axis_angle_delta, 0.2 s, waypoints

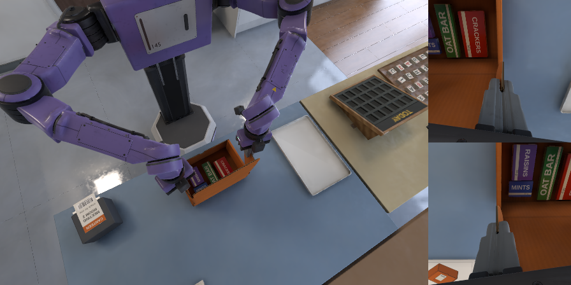R 598 -191 201, 17 3 -99, -19 98 0, 2. L 598 60 202, 16 -3 -99, 20 98 0, 4. Base. Camera 726 -174 835, -31 21 -93, 48 88 4

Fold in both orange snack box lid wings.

right position: -0.6 1.4 -0.2; rotation: 0.00 -0.19 -0.98 14.5; gripper: 0.0
left position: -0.6 -1.4 -0.2; rotation: 0.00 -0.19 0.98 14.6; gripper: 0.0
base: 0.0 0.0 0.0
